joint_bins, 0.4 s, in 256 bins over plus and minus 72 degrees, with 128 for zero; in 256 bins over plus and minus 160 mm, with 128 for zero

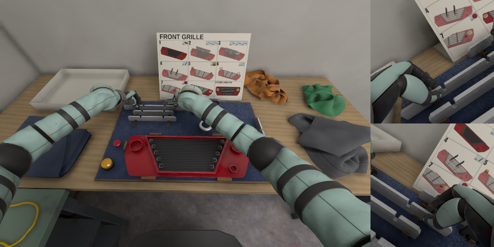R joints 67 10 -42 57 38 -62 76, 672 53 37, 10 33 -94, 99 -1 11, 1, tips 13 31 104, 18 45 105, 3 45 105. L joints 58 48 -48 74 68 -47 54, 675 212 37, 9 -32 -94, -99 1 -10, 2, tips 13 -32 104, 18 -45 106, 3 -47 105. Torso joints 205. Base. Head 0 41. Camera 168 1 539, 62 0 -78, 0 -100 0

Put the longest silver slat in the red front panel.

131 131 129 136 135 117 132 0 128 129 128 128 128 128 128 127 128 131 132 130 134 132 120 133 0 128 129 128 128 129 127 128 128 128 128 128 128 128 128 128
